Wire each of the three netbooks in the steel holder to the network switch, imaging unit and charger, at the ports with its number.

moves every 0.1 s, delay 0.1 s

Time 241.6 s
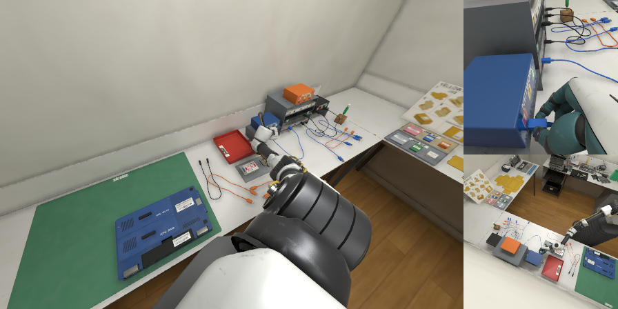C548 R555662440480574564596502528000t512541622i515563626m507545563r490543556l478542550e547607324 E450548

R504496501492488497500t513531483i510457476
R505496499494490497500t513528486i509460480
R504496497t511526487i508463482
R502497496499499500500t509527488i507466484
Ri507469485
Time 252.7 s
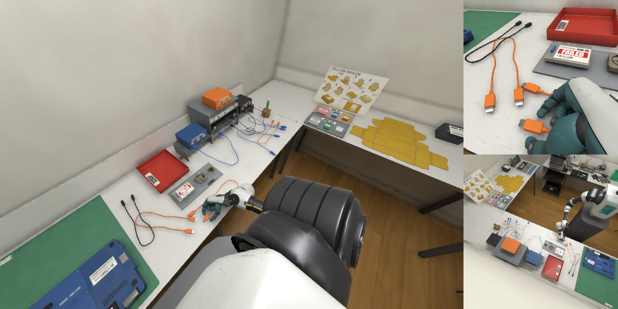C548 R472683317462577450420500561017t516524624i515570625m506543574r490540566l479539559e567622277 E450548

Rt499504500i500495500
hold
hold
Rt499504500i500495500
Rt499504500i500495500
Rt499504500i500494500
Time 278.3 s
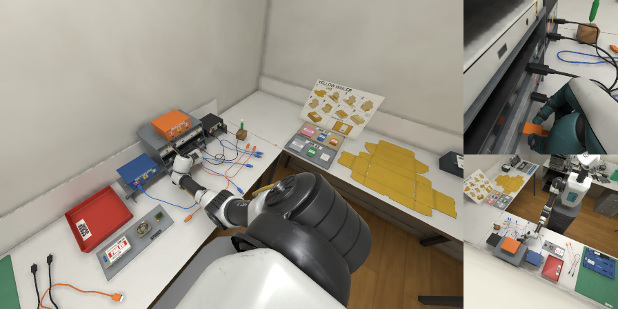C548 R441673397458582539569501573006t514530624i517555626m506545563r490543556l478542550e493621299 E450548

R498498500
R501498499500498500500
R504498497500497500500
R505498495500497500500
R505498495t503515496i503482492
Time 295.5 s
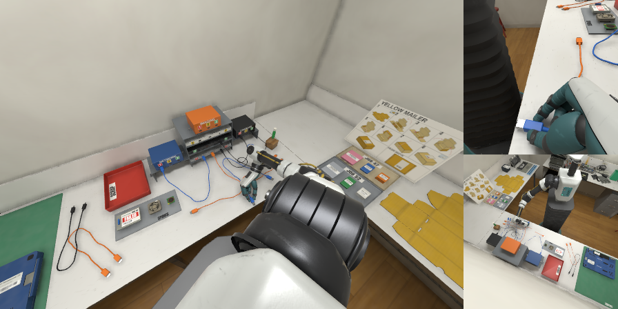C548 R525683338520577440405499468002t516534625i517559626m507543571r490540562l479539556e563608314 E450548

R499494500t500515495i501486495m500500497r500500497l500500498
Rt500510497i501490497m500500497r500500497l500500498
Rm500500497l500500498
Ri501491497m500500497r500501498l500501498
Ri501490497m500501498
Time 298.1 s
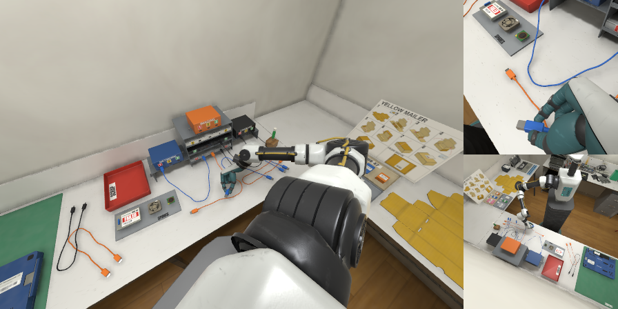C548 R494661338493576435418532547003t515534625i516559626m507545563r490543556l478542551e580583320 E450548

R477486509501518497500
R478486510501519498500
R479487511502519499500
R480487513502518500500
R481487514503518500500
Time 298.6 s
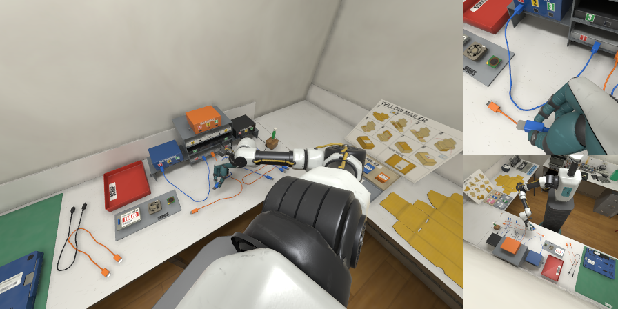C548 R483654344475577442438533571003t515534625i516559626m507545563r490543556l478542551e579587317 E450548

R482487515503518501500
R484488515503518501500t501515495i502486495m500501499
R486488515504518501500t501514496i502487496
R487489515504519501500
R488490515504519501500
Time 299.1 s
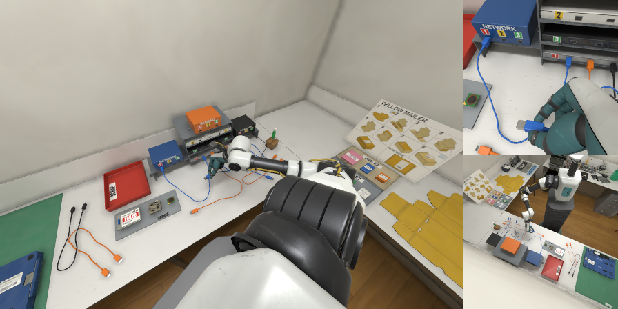C548 R475648353458580457463528589003t515534625i516559626m507545562r490543556l478542551e576598312 E450548

R490491515504518501500
R491492515504517501500
R493494515503518501500t502516495i503484494
R494496515503518501500t502515495i503485495
R496497515503518500500t501513496i502486496
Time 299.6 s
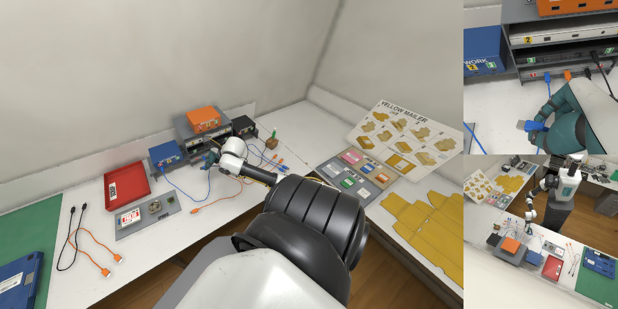C548 R470645362445581477493522597003t515535625i516559626m507546562r490543556l478542551e566613304 E450548

R497499515502518500500
R497500515502518500500
R497501515502519500500
R498502514502519500500
R498503514502518500500t502514495i503485494
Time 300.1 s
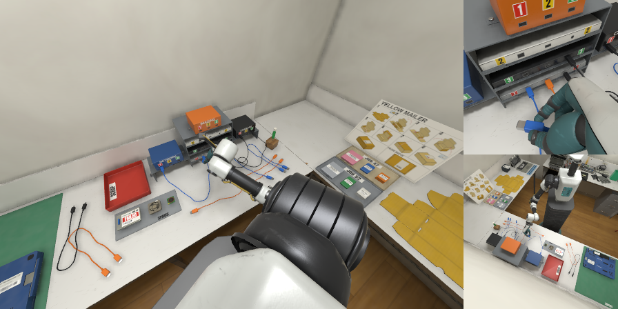C548 R469645371441581499524519595003t515535625i515559627m507545562r490543556l478542551e551624296 E450548

R498503514503518499500t501513496i502486495
R497504513503518499500
R497506513503518499500t501515495i502486495
R496507513503518499500t501514496i502487496
R496507513503518499500t502514496
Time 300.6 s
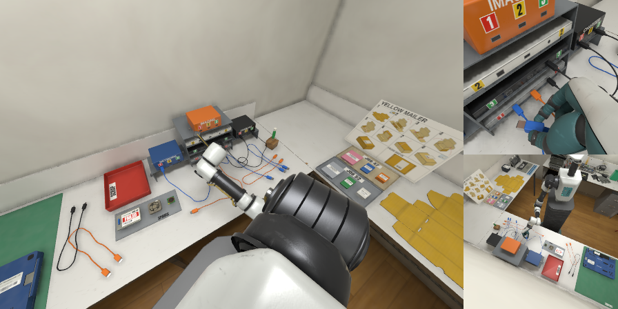C548 R468648380446581523556514582003t515534625i516559626m507545562r490543556l478542551e532631290 E450548

R494508513503518499500
R494508513503519498500
R492509512504519498500
R492509511504518498500
R491509511504518498500
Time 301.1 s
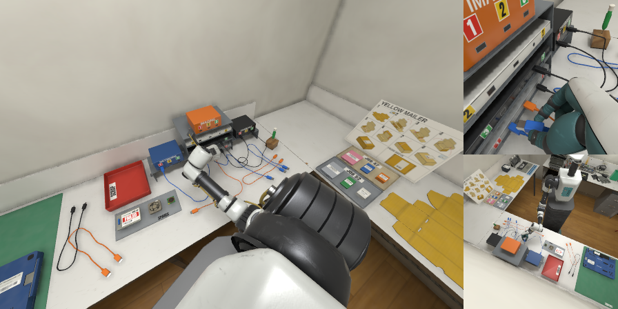C548 R466653387457580541577509563003t515535625i515559626m507545562r490543556l478542551e518631290 E450548

R492507511503517498500
R495504506502510499500
R499500502
hold
R501498498500500500500
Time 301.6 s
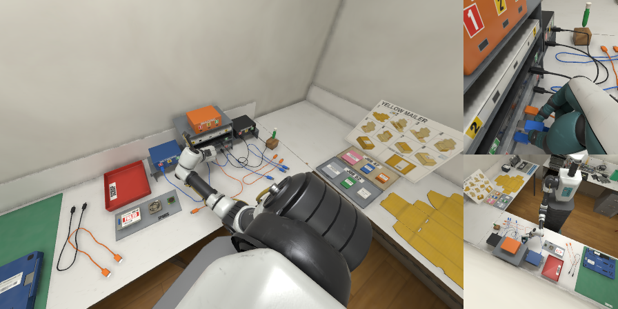C548 R464656391467580551588505548003t515535625i515559626m507545562r490543556l478542551e507629292 E450548

R500498499500501500500
R498500501501504499500
R496502504502507499500
R496502504502507499500
R497501503502506500500
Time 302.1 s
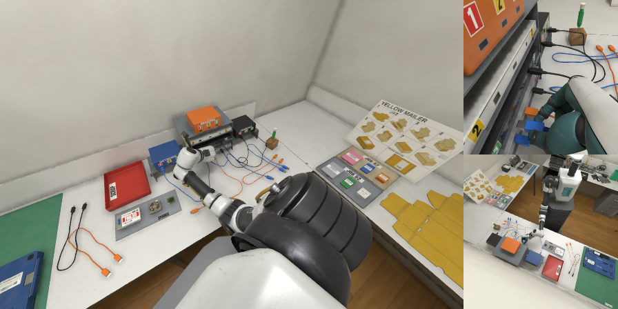C548 R463657393472579555591504541003t515535625i515559626m507545562r490543556l478542551e503627294 E450548

hold
hold
hold
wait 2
R501498498
hold
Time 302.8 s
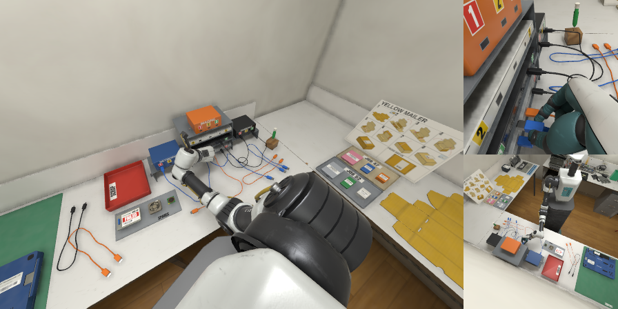C548 R463657393474578556592504538003t515535625i515559626m507545562r490543556l478542551e502627294 E450548

hold
hold
R499498500499500500500
R497497502
R496497503499500501500
R497498504
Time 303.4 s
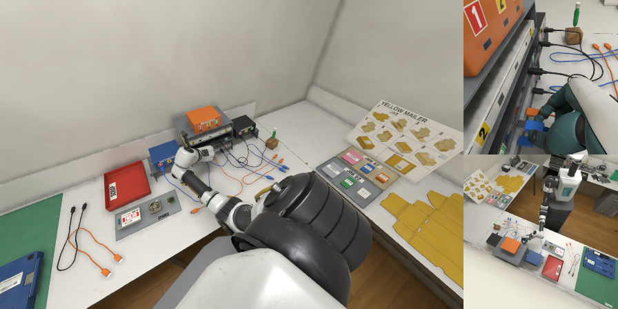C548 R463657394473579555592504538003t515535625i515559626m507545562r490543556l478542551e502626295 E450548

R498498503
R498498502
R498498502500501500500
R498498502
Rt502514496i503484495
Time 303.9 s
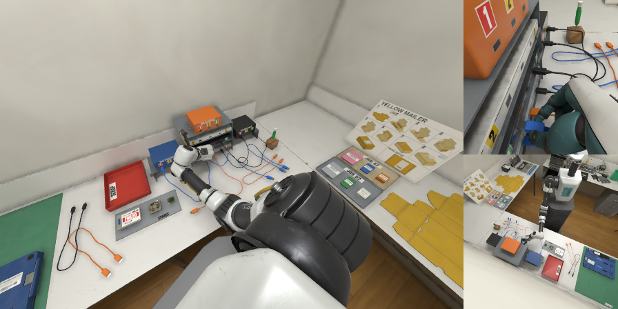C548 R462657396473579555593505538003t514535625i515559626m507545562r490543556l478542551e500625297 E450548

hold
Rt503517495i503482494
Rt503519493i503480492
Rt504525490i504475488m500499501
R497498501501497500500t506537481i507463479r500500501
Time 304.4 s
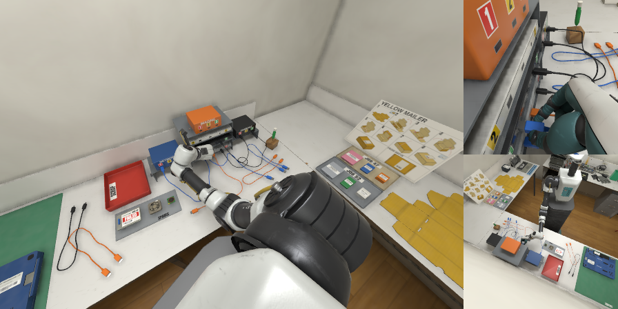C548 R462657396473579555593505537002t514535625i516559626m507545562r490543556l478542551e500625297 E450548

R495498501503495501500t508546473i510456470
R494499502504498502500r500501500
R493499502504504502500i510455469
R492498502504507501500t509542475i511453468
R492498503503506501500
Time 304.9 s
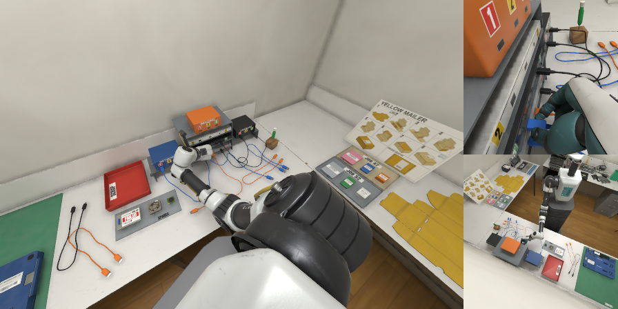C548 R460657397473576559593505537000t513540623i515562626m507545563r490543557l478542551e499625297 E450548

R493499504503505502500t510538477i512449467r500500499
R493499505504504502500t510536478
R493499506504503502500
R492499506503502501500
R493499505502501501500t511534480i512446466m500501499
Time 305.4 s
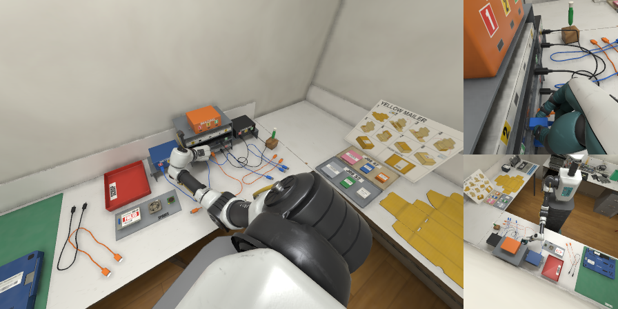C548 R458657398477572565596504529000t511544622i515566626m507545563r490543556l478542551e494622299 E450548

hold
hold
R493500504501501501500
R491501503501503501500
R490499502t512532481i513445466
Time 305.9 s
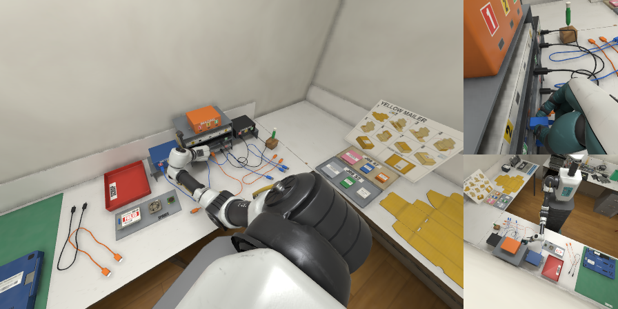C548 R457657399479571567596504526000t511544622i515567627m507545562r490543556l478542551e493622299 E450548

R491498502
R493498503500500501500
R495498504
hold
hold
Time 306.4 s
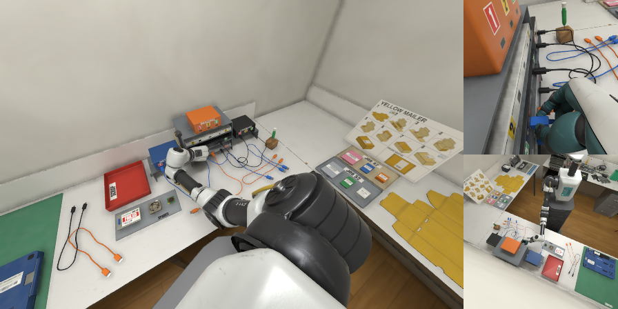C548 R457657398481572567597504524000t511545621i514568627m507545562r490543556l478542551e491621299 E450548

R498498504498495500500t512526486i511450474
R502498503496492499500t512522489i510453477
R505498503495491499500t512520491i509455480
R506498502495492499500t511520491i508458481
R505498500496494499500i508462483
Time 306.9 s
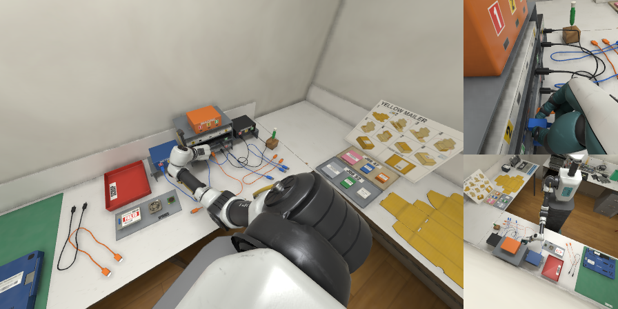C548 R459657398476576561595504532000t513539624i515562626m507545562r490543556l478542551e495622299 E450548

R503499497t510526488i507465483
Ri506468484
Ri506469485
hold
R501498498t508528488
Rt506522492i504476490
R500498499t502508498i501492497
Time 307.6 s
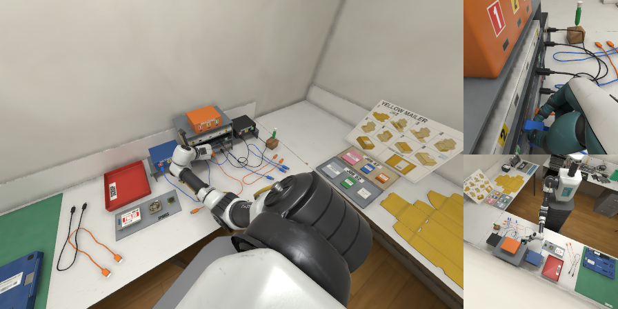C548 R460657397474577558593505536002t516535625i516558626m507545562r490543556l478542551e498624297 E450548

R500498500t500499500i501501500
Rt501497500i501503500
R500498499t501495500i500505500
R501495497t501490499i499511499m500499505r500498503l501498502
R502491494t500492499i499508499m500499506l500499503
R504486490t500496499i499504499m499500506r500498507l501498506
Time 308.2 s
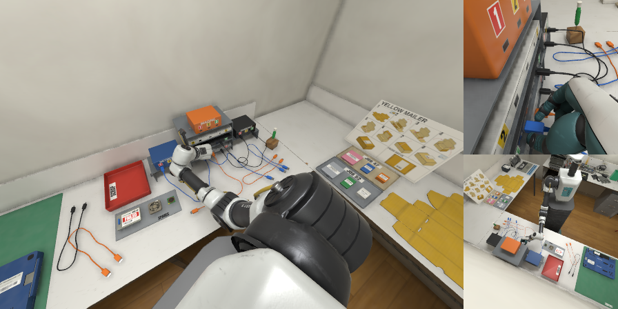C548 R460657397474578558593505536012t516529625i516565626m507545563r490543557l478541552e498624298 E450548

R505481486t499500500i499499500m499500506r500500504
R506474484m500499505r500500503l500500503
R506468484m500500502r500500502l500500502
R506467485m500500502r500500502
R506471486m500500502r500500502
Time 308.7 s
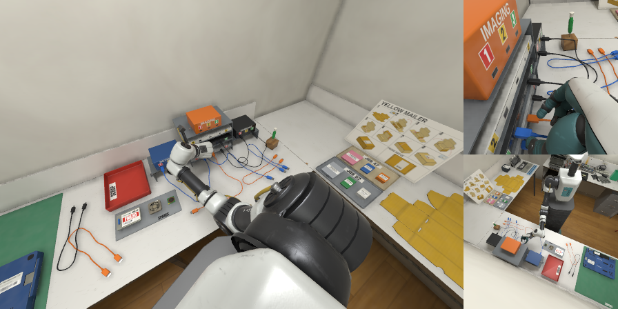C548 R463646391474577558593505536016t515525625i515569625m506544572r490541563l478540558e501626294 E450548

R504482491r500500502l500500501
R502492496
R500498499r500499501
hold
hold
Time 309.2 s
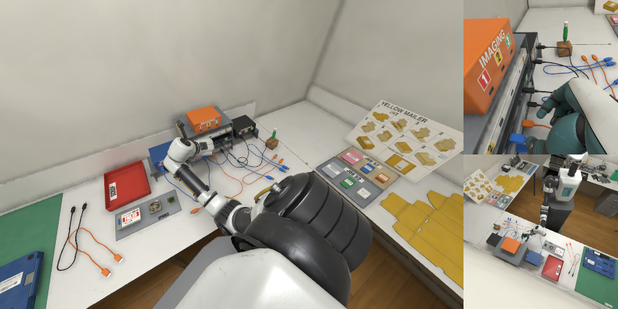C548 R464639388474578558593505536016t515525625i515568625m507544574r490541566l478539559e501627292 E450548

hold
B500500503
B500498513
B499496528
B498494544
B498492556
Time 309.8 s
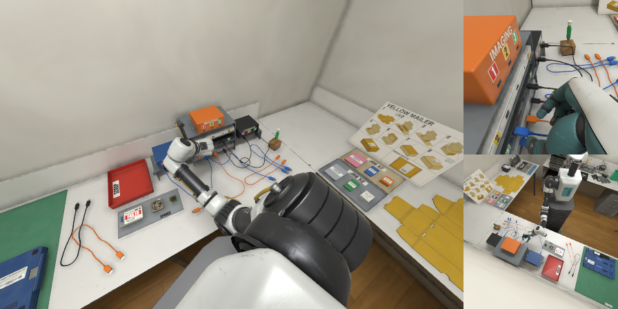C548 R464639388474577558593505536016t515525625i515568625m507544574r490540566l478539559e501627293 E450548

B498490566
B497490573
B497490577
B497489578
B498489574
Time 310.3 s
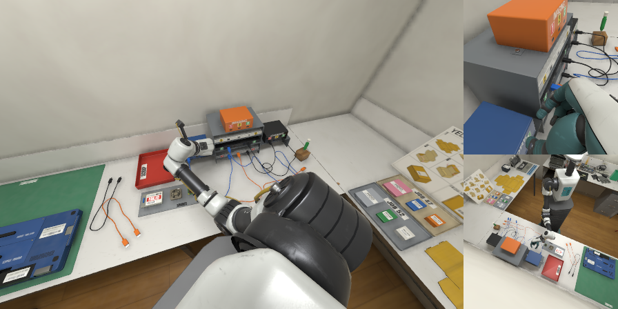C548 R464639388474578558593505536016t515525625i515568625m507544574r490540566l478539559e501627292 E450548

B498490567
B498492558
B498494547
B499496533
B499498517
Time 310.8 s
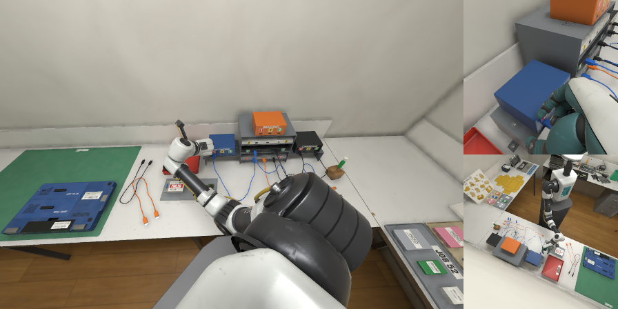C548 R464639387474578558593505535016t515525625i515568625m507544574r490540566l478539559e500627292 E450548

hold
hold
hold
hold
hold
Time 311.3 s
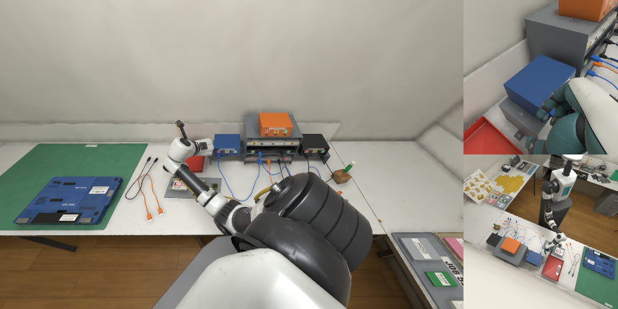C548 R464639388474577558593505536016t515525625i515568625m507544574r490540566l478539559e501627292 E450548

hold
hold
R503503498498498498500
R506509497495496496500
R512516497490493494500
R515520497487491493500
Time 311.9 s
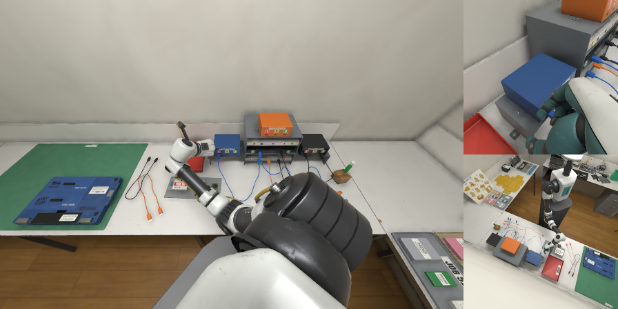C548 R466642387475581553592503539016t515525625i515568625m507544574r490540566l478539559e502627293 E450548

R519520496486489493500
R520519495485488493500
R521515494485488494500
R520511493486487495500
R519508492486486496500
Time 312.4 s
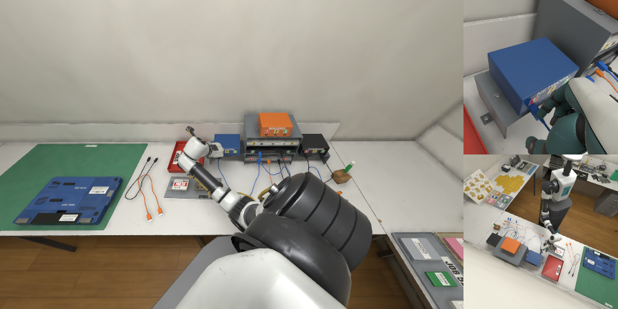C548 R476653384477594525583505556016t515525625i515568625m507544574r490540566l478539559e512628296 E450548

R517507491486486497500
R516506491486486497500
R515505490487485497500
R513503490488485497500
R512503489488484498500
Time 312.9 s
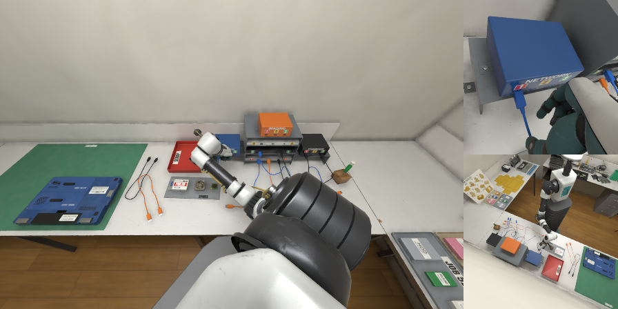C548 R484657379480598497567516573016t515525625i515568625m507544574r490540566l478539559e525627301 E450548

R512502488488484498500
R512502487488484498500
R512501487488484498500
R512502487488484498500
R512501486488484499500
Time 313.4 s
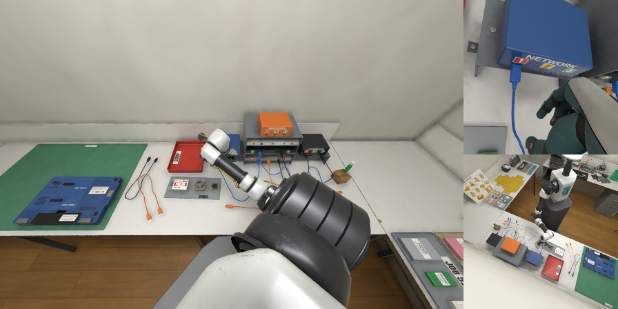C548 R492659371489594469543533584016t515525625i515568625m507544574r490540566l478539559e539624305 E450548

R512502485488484499500
R512502484489484499500
R512502484489484499500
R513502484488484499500
R514501484488484499500
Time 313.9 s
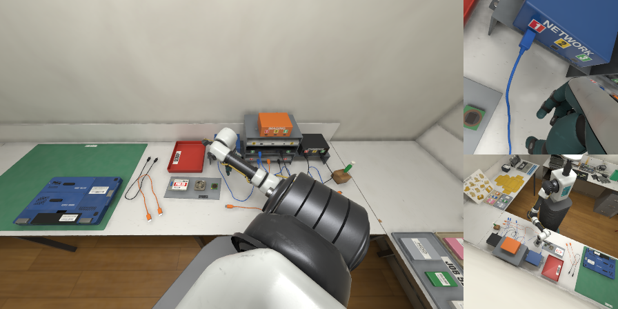C548 R498660364501587451521548585016t515525625i515568625m507544574r490540566l478539559e547620308 E450548

R514502483488484499500
R515503482487484499500
R516503482487485500500
R518502483487486500500
R519503482487486500500
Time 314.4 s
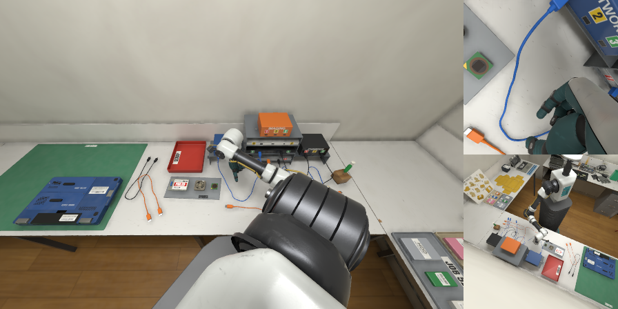C548 R507662354518574435499566575016t515525625i515568625m507544574r490540566l478539559e556615310 E450548

R520503482486485501500
R521503482485486501500
R522503482485487501500
R523504482485487502500
R524504482485487503500
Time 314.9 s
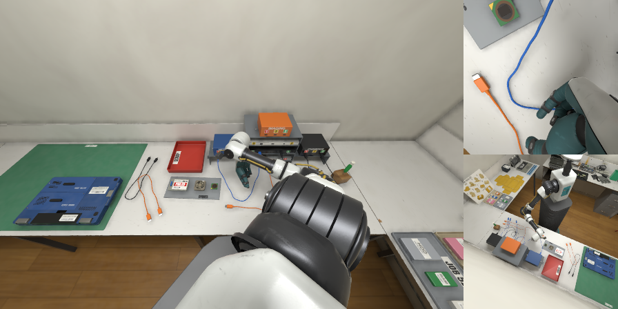C548 R518664345534557425481582554016t515525625i515568625m507544574r490540566l478539559e564608312 E450548

R527503482485488503500
R528503482485488503500
R529503482484489504500
R531504482484490505500
R533503483484490506500
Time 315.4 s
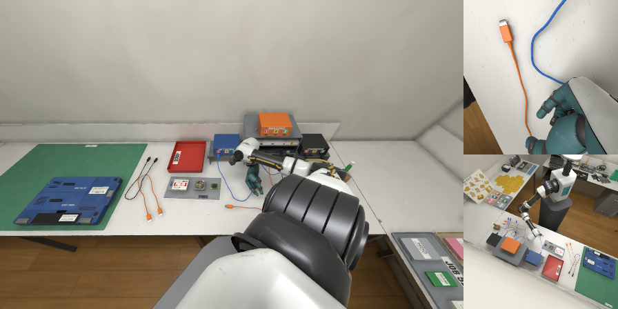C548 R535666335549536421466592521016t515525625i515568625m507544574r490540566l478539559e573600313 E450548

R534502483484490507500
R535502484484491508500
R537502484485492509500
R538501485486493510500
R540500486486493511500
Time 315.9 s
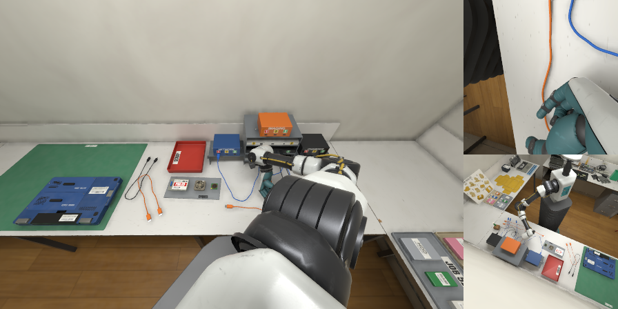C548 R552667327557523421453588492016t515525625i515568625m507544574r490540566l478539559e577595313 E450548

R540499488487493513500
R537499489489494513500
R524498493493496509500
hold
hold
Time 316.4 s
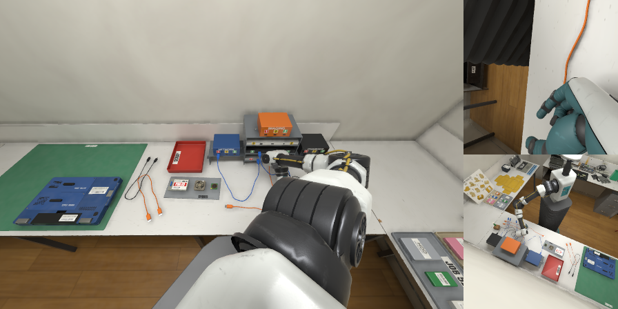C548 R569667322560520422439574472016t515525625i515568625m507544574r490540566l478539559e581589313 E450548

hold
hold
hold
R498498500
hold
hold
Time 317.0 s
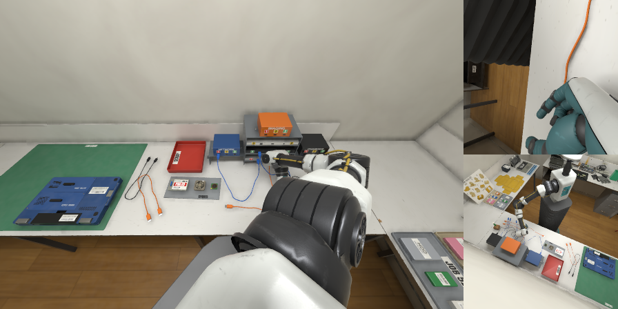C548 R569667323560520423439574472016t515525625i515568625m507544574r490540566l478539559e581589313 E450548

hold
R514498497496498507500
R529497494493496514500
R536497494493495518500
R534496496495494518500
R529496498497495519500
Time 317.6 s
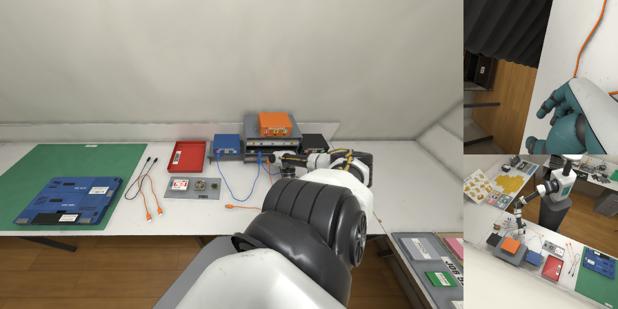C548 R578667321560524424430561464016t515525625i515568625m507544574r490540566l478539559e583587313 E450548

R526496500498495519500
R523497502499495519500
R520497503501495519500
R517498505502495519500
R515498506504494519500
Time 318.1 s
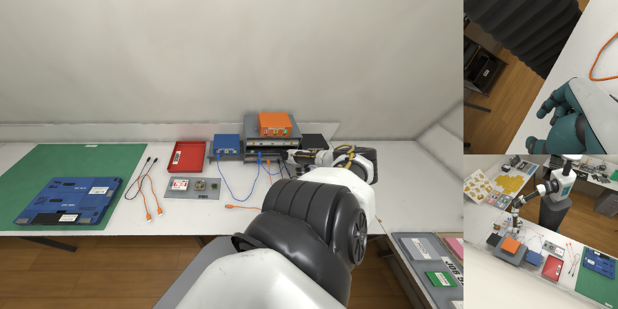C548 R593667322555544429416532455016t515525625i515568625m507544574r490540566l478539559e584584314 E450548

R512499507505495519500
R510499509506495518500
R506502510506495518500
R504503510507494517500
R503505508507495514500
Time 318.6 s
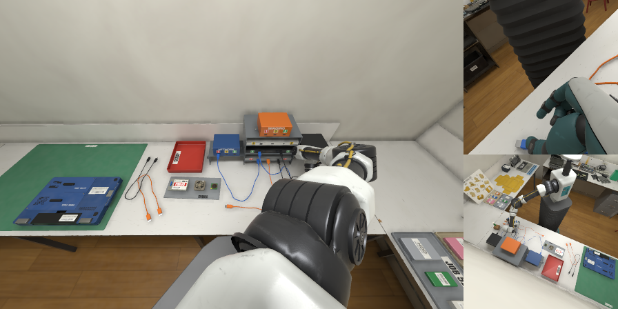C548 R598669327542567439414508449016t515525625i515568625m507544574r490540566l478539559e582584315 E450548

R502505506506497510500
R500506503505498507500
R498506501504499505500
R498503500502499502500
hold
